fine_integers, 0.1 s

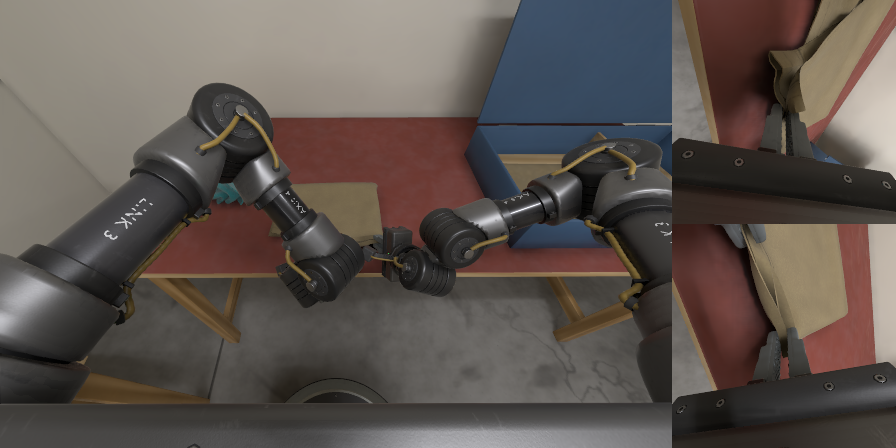R 495 -108 31, 74 25 -62, 64 0 77, 10. L 484 2 29, 74 -23 -63, 65 0 76, 7. Base. Head 0 52. Camera 126 0 577, 62 0 -79, 0 -100 0
49513,-10791,3063,16526,18653,10468,1020,48396,158,2903,17189,15485,5670,676,0,0,0,-16,9073

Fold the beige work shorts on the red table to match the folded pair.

49478,-10815,3055,16530,18648,10467,512,48310,152,2920,17133,15455,5673,409,-24,0,0,-14,9073
